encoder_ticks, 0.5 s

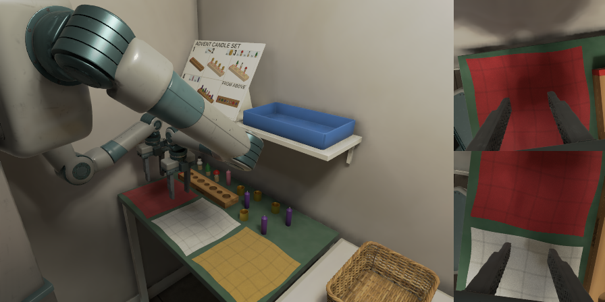R joints 47 21 -84 97 49 -80 3, 492 -28 85, 3 8 -100, 96 -29 0, 61. L joints 15 -7 -7 92 -11 -107 79, 549 159 84, 2 9 -100, 96 -29 0, 61. Torso joints 915. Base. Camera -255 -688 705, 79 46 -41, 50 -86 0
2587,2290,1093,3155,2606,1135,2078,61,2221,1966,1968,3098,1928,827,2942,61,915,0,0,2048

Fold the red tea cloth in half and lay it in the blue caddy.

2568,2185,1072,2991,2584,1195,2050,61,2219,1999,1999,3010,1956,924,2925,61,915,0,0,2048
